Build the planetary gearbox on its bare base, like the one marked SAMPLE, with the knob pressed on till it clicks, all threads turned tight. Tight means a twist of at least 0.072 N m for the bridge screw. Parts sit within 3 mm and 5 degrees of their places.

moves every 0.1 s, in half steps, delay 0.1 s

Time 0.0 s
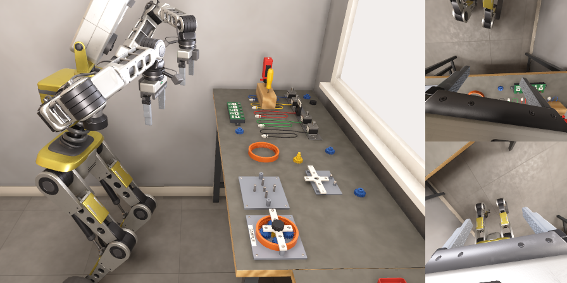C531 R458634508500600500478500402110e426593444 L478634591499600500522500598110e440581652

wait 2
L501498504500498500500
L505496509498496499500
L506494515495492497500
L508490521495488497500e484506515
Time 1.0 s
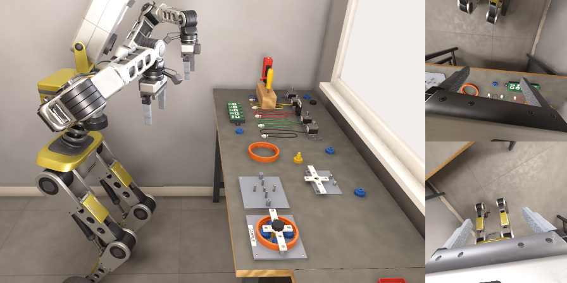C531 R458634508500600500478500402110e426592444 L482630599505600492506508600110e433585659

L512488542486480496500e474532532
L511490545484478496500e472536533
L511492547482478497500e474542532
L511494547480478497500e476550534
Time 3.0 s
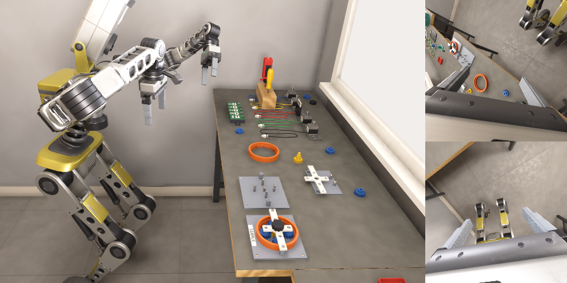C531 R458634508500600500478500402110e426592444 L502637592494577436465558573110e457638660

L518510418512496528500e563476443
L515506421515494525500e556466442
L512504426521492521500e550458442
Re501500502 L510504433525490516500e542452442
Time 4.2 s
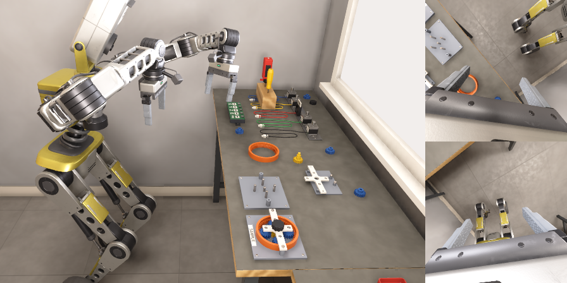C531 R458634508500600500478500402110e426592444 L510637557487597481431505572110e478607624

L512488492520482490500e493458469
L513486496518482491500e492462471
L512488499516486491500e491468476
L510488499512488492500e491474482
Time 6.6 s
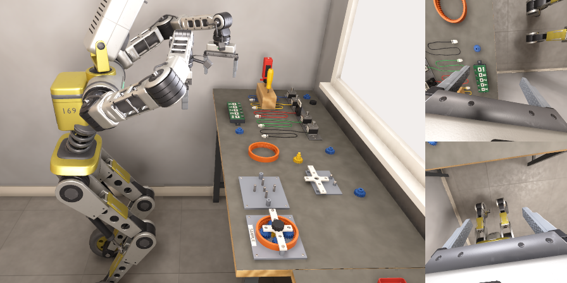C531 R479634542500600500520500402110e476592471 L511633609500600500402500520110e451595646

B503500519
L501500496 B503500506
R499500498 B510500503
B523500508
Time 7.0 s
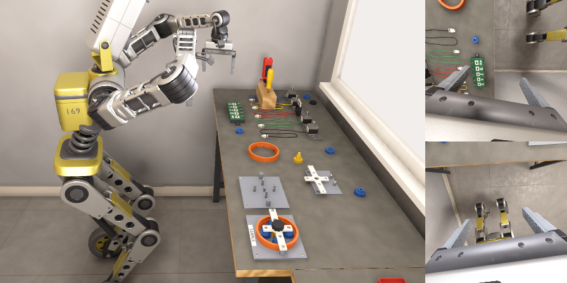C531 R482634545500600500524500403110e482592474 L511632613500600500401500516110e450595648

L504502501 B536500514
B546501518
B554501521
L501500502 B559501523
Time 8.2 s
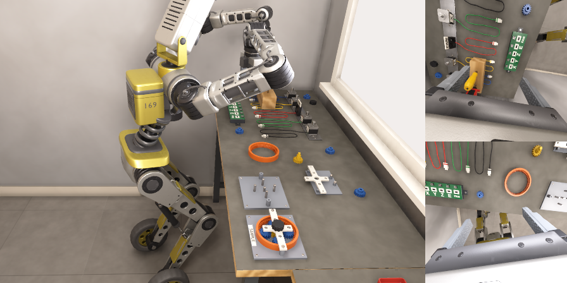C531 R542635579500600500540500408110e553593509 L559633652500600500400500499110e493595675

hold
hold
hold
hold
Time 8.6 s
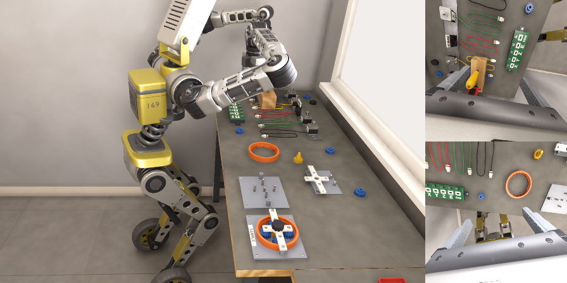C531 R542634580500600500540500408110e554592510 L559633652500600500400500499110e493595676

hold
hold
R512508490500508500460
R526518482500516500460
R541530469500526500460
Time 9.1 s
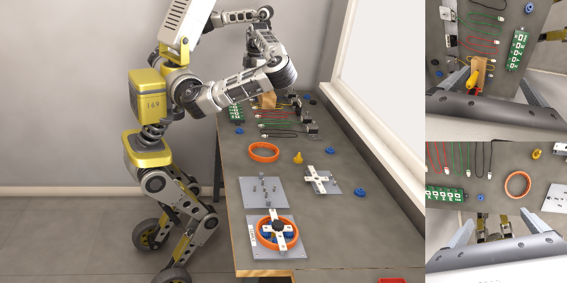C531 R545636578500600500534500406071e554594507 L559633652500600500400500499110e493595676

R552538462500534500460
R557542459500536500466
R559544458500538500500
R561544458500538500500e492526459
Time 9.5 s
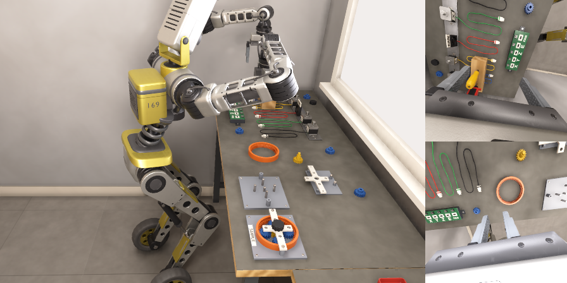C531 R558645569500600500507500400030e554601497 L559633652500600500400500499110e493595676

R561544458499538498500
R559544458499538498500
R558546456500536500500
R558548456500536500500
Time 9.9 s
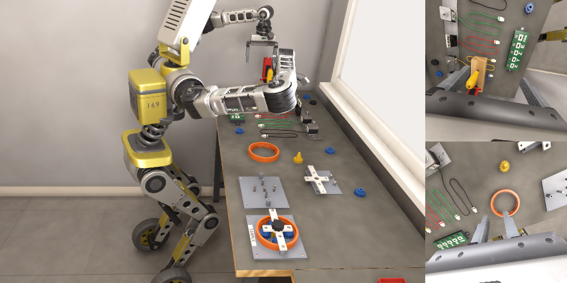C531 R571655559500600500478500402030e552608490 L559633652500600500400500499110e493595676

R559550458500538500500
R559552458500538500500
R559556458499536498500
R555564461499534498500e497518488
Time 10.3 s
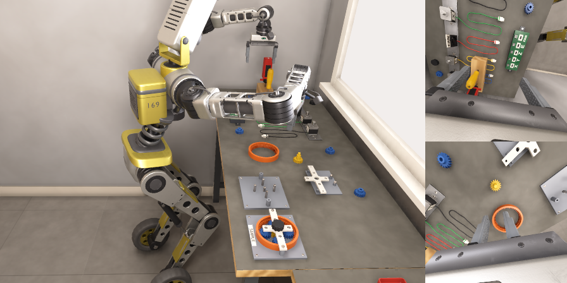C531 R584667550500600500451500413030e551614485 L559633652500600500400500499110e493595676

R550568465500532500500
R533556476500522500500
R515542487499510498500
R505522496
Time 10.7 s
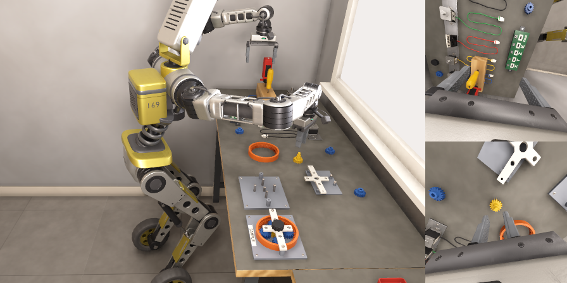C531 R592680544500600500437500422030e552618484 L559633652500600500400500499110e493595676

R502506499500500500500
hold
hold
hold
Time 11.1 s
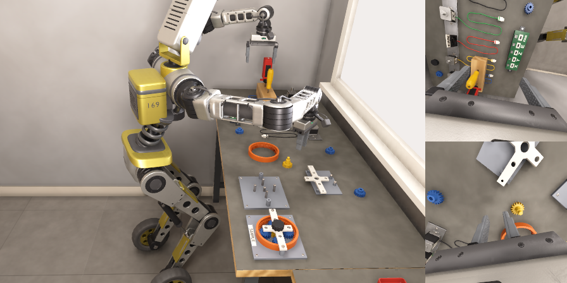C531 R592681544500600500437500422030e552618485 L559633652500600500400500499110e493595676

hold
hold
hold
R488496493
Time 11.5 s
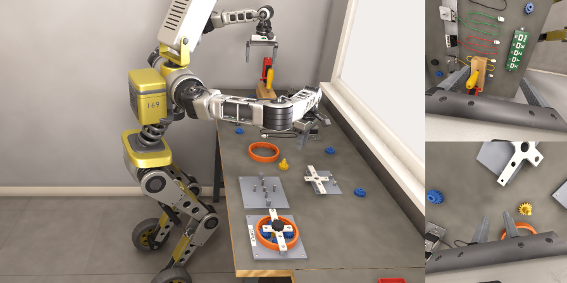C531 R592681544500600500437500422030e552618485 L559633652500600500400500499110e493595676

R474494482
R460492470500502500500
R450492462500504500500
R445496462
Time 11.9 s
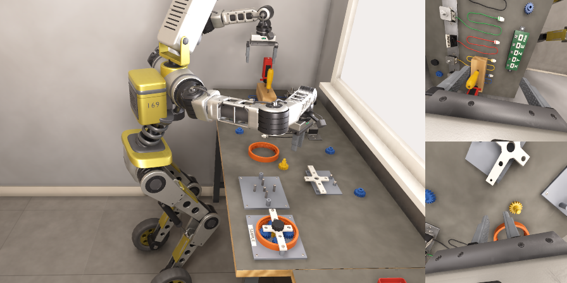C531 R584679538500600500436500423030e546620477 L559633652500600500400500499110e493595676

R450500464500502500500
R464506475
R479512485
R491510492
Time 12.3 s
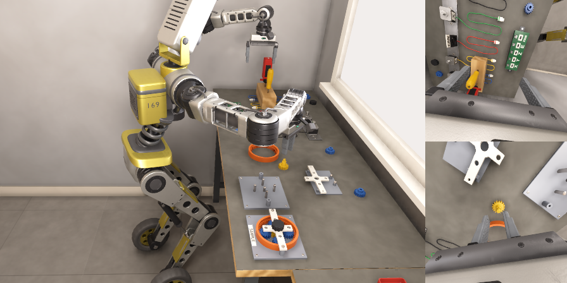C531 R575680532501600500435501424030e539623470 L559633652500600500400500499110e493595676

hold
hold
R500520500
R500540500
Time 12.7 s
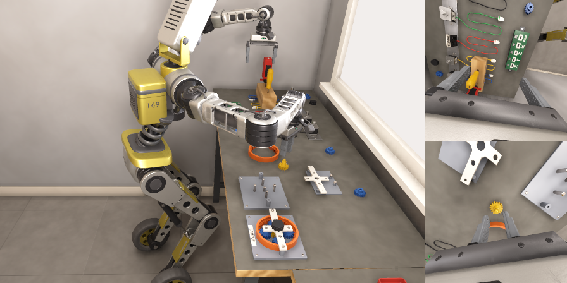C531 R575683532500600500435500424030e539623469 L559633652500600500400500499110e493595676

R500548500
R500546500
R500538500
R500526500
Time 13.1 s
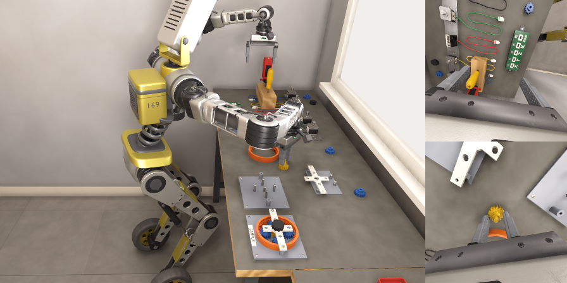C531 R575692532500600500435500424030e540625470 L559633652500600500400500499110e493595676

R500512500e504494505
hold
hold
hold
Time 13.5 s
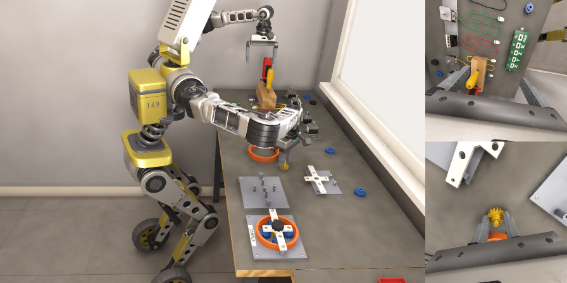C531 R575694532500600500435500424030e540624470 L559633652500600500400500499110e493595676

R500500500500500500470
hold
hold
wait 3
R498480499
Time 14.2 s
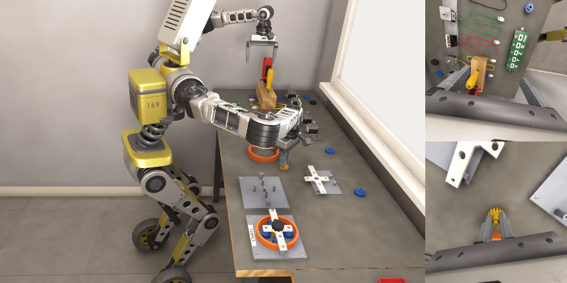C531 R575694532500600500435500424016e540624470 L559633652500600500400500499110e493595676

R493458491
R480448466
R463452438
R454462420500502500500
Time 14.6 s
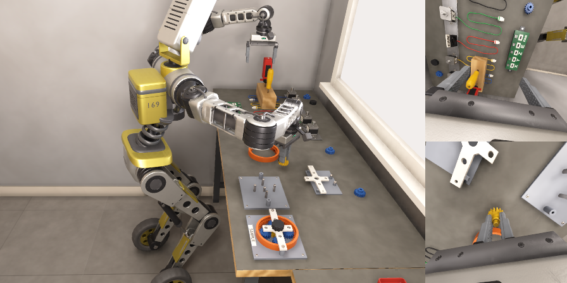C531 R572685527501600500435501424016e531626464 L559633652500600500400500499110e493595676

R447472411
R444484406499502502500
R445492403e391554469
R449504409498502501500e393552481
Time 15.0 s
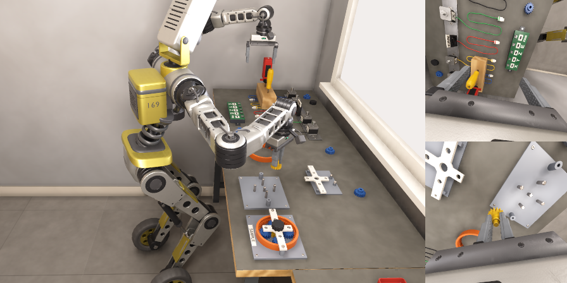C531 R560680507500600501434501425016e508637454 L559633652500600500400500499110e493595676

R454516420e401526489
R470528446
R487530475
R498520492
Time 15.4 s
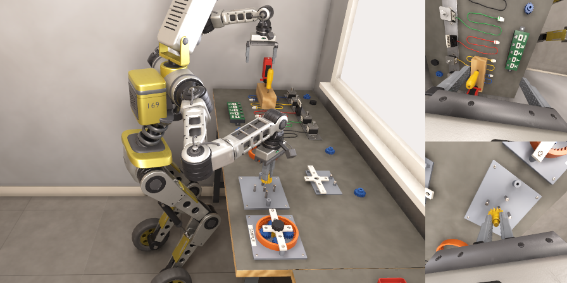C531 R552684492500600500434500425016e492641453 L559633652500600500400500499110e493595676

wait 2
R500500500
hold
R498502501
R498504501
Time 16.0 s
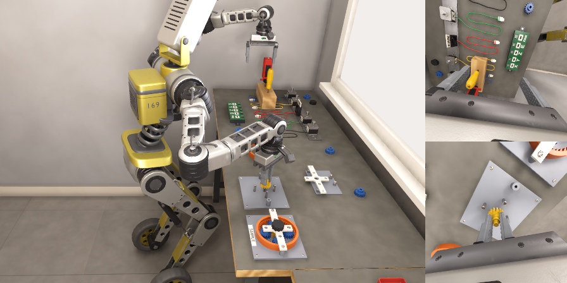C531 R552686492500600500434500425016e492641453 L559633652500600500400500499110e493595676

R500508500
R501510502
R501510502
R500510500
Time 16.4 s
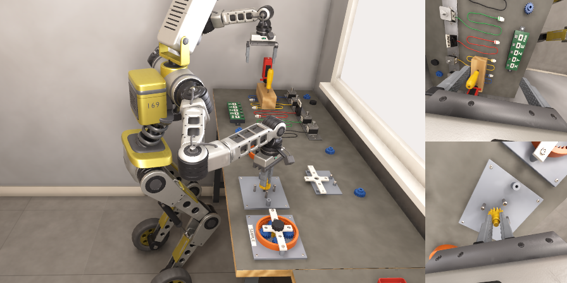C531 R552688492500600500434500425016e492640453 L559633652500600500400500499110e493595676

R500510500
R500512500
R500512500
R500510500
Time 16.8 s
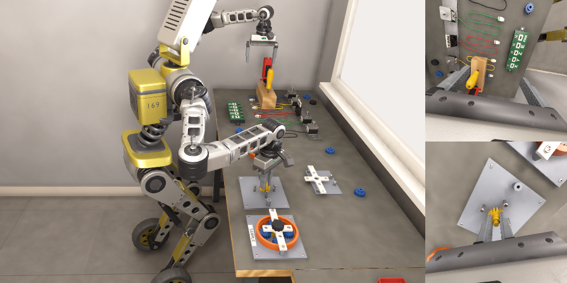C531 R551690492500600500434500425016e491640453 L559633652500600500400500499110e493595676

R500510500
R500508500
R500504500
R500502500
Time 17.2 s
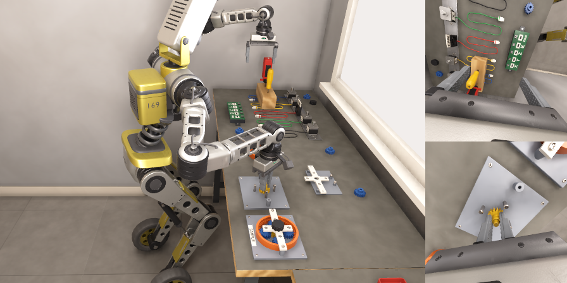C531 R552692492500600500434500425016e491640453 L559633652500600500400500499110e493595676

hold
hold
R500500500500500500514
hold
hold
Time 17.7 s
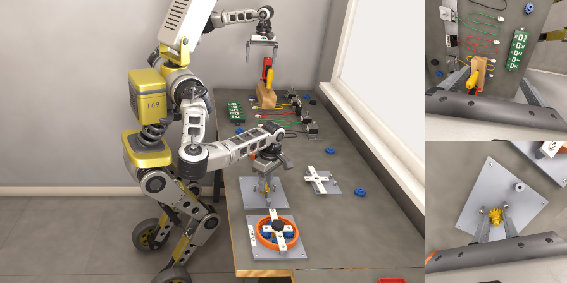C531 R551692492500600500434500425030e491640453 L559633652500600500400500499110e493595676

hold
R500496500
R500478500e502506501
R502460499e504508501
R510452499494500493500e513500501
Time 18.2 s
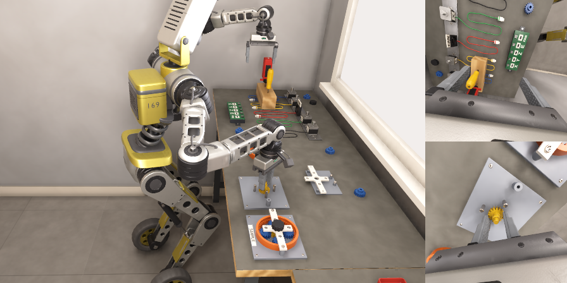C531 R552687492500600500434500425030e492641453 L559633652500600500400500499110e493595676

R523454500488498487500e521496500
R552464500485496484500
R583472499484496482500
R600480500485496484500
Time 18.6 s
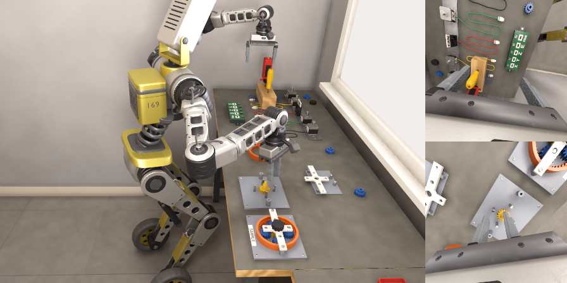C531 R563679492512599489435500424030e501638453 L559633652500600500400500499110e493595676

R604484501487494483500
R605490503486494481500
R607492503487494483500
R607494503491494490500
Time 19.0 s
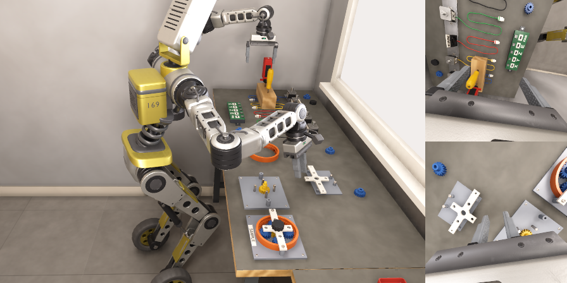C531 R586676492525595480439500421030e518631457 L559633652500600500400500499110e493595676

R605496503496494495500
R605498503499494498500
R605500503501494498500
R605502503500494500500e566476550
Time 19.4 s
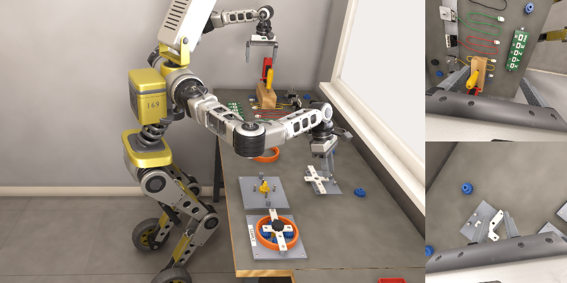C531 R610675493528594480442500419030e534626465 L559633652500600500400500499110e493595676

R604504501500494500500e569472559
R601508502499494498500e561482561
R590512501499494498500
R565518500
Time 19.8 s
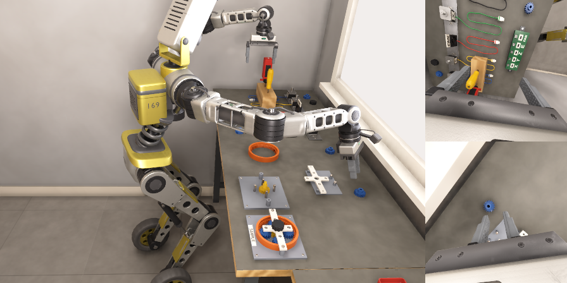C531 R632677494528594481446499416030e549622479 L559633652500600500400500499110e493595675

R539520499
R518514499
hold
hold
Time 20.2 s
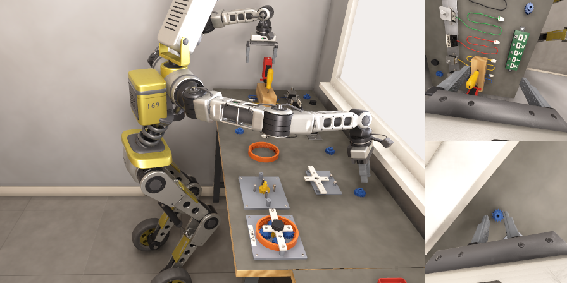C531 R637680494529594481446500416030e552623484 L559633652500600500400500499110e493595675

hold
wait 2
R498500499500498500500
hold
R499500498
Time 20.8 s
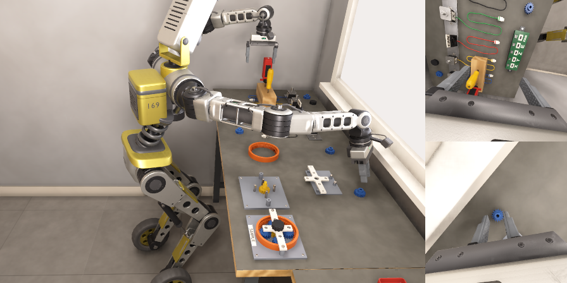C531 R637680494529594482447500415030e552623484 L559633652500600500400500499110e493595675

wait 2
R500520500
R502540499
R502550499
R500548500
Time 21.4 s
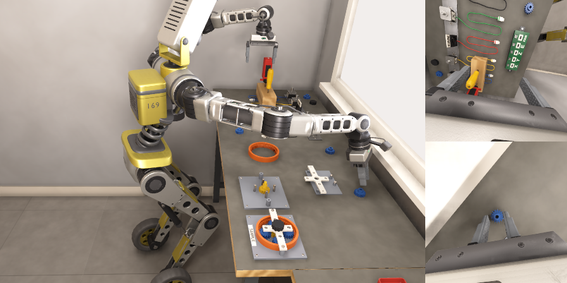C531 R637686494529594482447500415030e552626484 L559633652500600500400500499110e493595675

R500536500
R500524500
R500512500
R500504500
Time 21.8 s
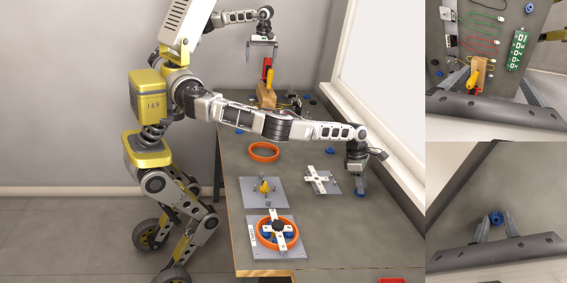C531 R637693494529594482447500415030e553628485 L559633652500600500400500499110e493595675

hold
R500500500500500500470
hold
hold
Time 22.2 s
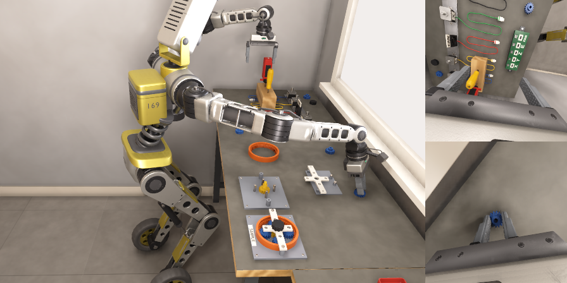C531 R637693494529594482447500415017e553628485 L559633652500600500400500499110e493595675

hold
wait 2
R498482501500502500500
R492466500500504500500
R469460494500510500500
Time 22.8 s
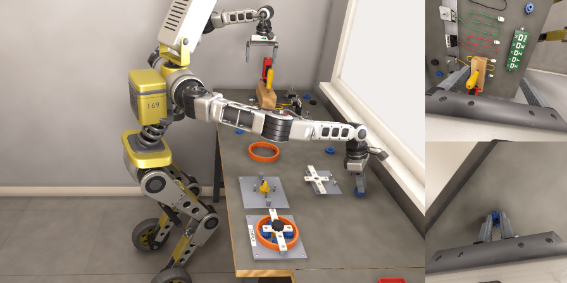C531 R636689494529594481446500416016e552627484 L559633652500600500400500499110e493595675

R443464489500518500500
R421470487500526500500
R409476487500530500500
R402480484501532502500
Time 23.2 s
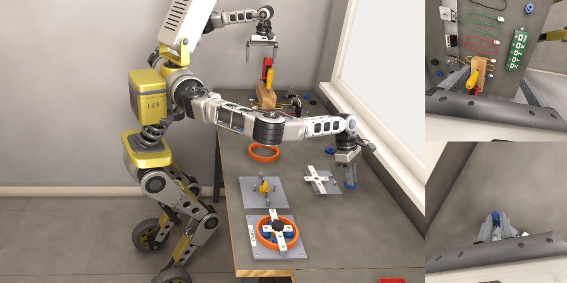C531 R620682491526594476431500427016e542625472 L559633652500600500400500499110e493595675

R399484483501534502500
R398488486501534502500
R399490487501534502500
R400492485501534502500
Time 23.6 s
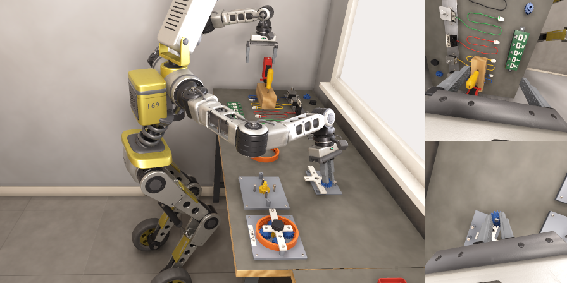C531 R598679488519594471415500447016e529628462 L559633652500600500400500499110e493595675

R400492485501534502500
R398494486501534502500
R399496487500534500500
R397500488499534502500
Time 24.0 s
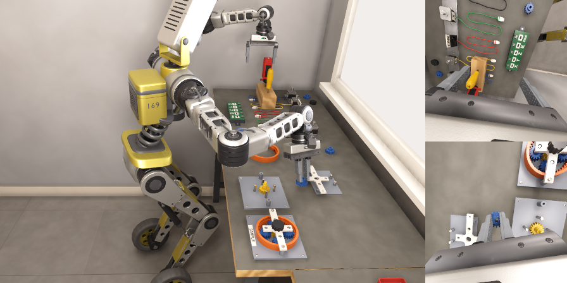C531 R576678485511594468405501470016e515632456 L559633652500600500400500499110e493595675

R399504487501532502500
R407510489501530502500
R418516490501528502500e438500488
R448522492501518502500e459490495
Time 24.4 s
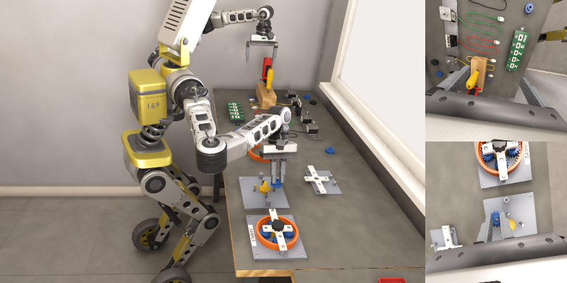C531 R555680483503594466400501493016e501634453 L559633652500600500400500499110e493595675

R476524496501508502500e483482499
R492516500
hold
hold
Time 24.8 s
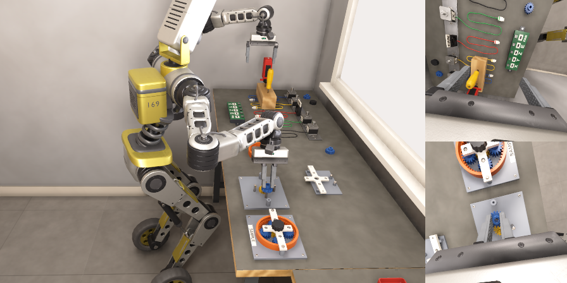C531 R552683482501594466400500496016e498632452 L559633652500600500400500499110e493594676

hold
R500502500
R499504498
R499508498
R500510500
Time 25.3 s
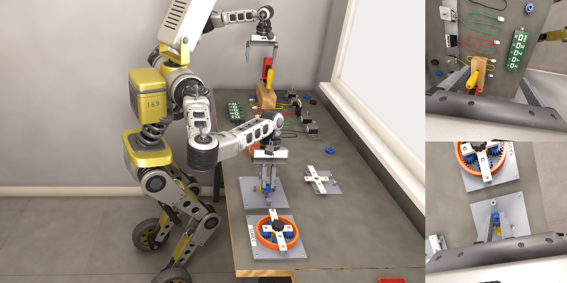C531 R552684482501594466400500496016e498632452 L559633652500600500400500499110e493594676

R502512499
R502512499
R499512498
R499510498
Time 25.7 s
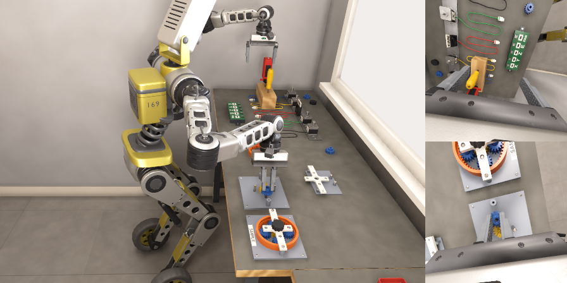C531 R552686482501594466400500496016e498632452 L559633652500600500400500499110e493594676

R499510498
R499508498
R499506498498498501500
R499504498498494501500
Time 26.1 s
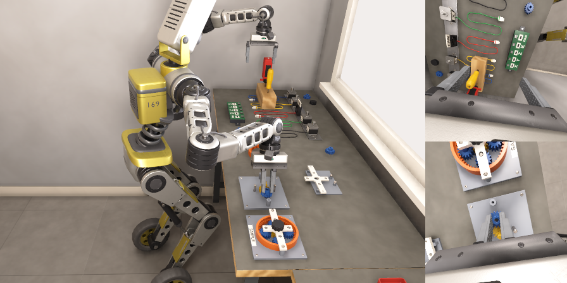C531 R552688482502594466400500495016e498631452 L559633652500600500400500499110e493594676

R499504498500498500500
R499504498500508500500
R499506498
R500508500
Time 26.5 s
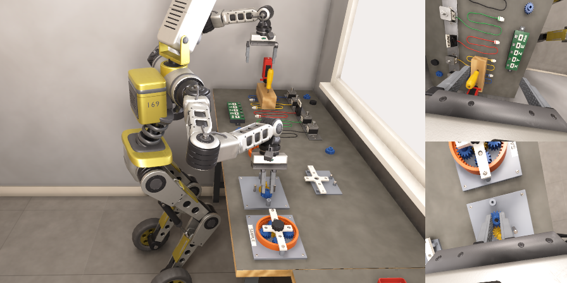C531 R552689482501594466400500497016e498631452 L559633652500600500400500499110e493594676

R500510500500498500500
R500512500500496500500
R500510500
hold
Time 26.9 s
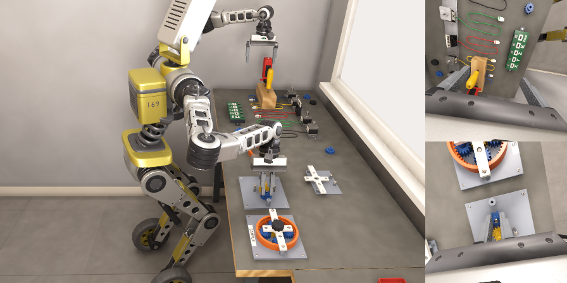C531 R552691482501594466400500496016e498631452 L559633652500600500400500499110e493594676

hold
R500502500500500500514
hold
hold
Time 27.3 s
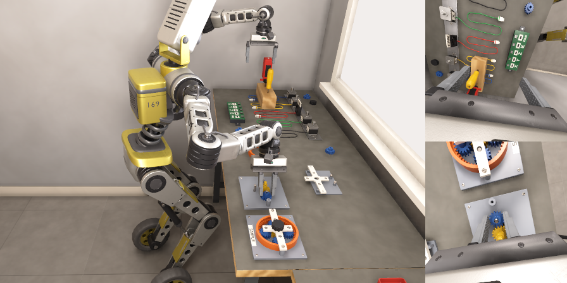C531 R552691482501594466400500496030e499631452 L559633652500600500400500499110e493594676

hold
R500498500
R498480501
R499458502
R499448513508500500500
R498448530519500501500
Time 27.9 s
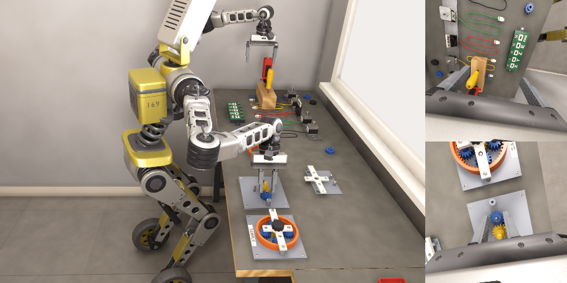C531 R552685483501594467400500496030e498631452 L559633652500600500400500499110e493594676

R496458559521500502500
R493472591521500502500
R492486609523498502500
R491492613523498502500
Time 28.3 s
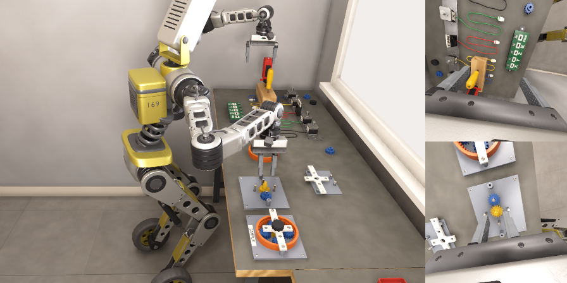C531 R551677498501598483400500495030e506631453 L559633652500600500400500499110e493594676

R489496613523500502500
R489500613523500500500
R489500613515500500500
R489500613
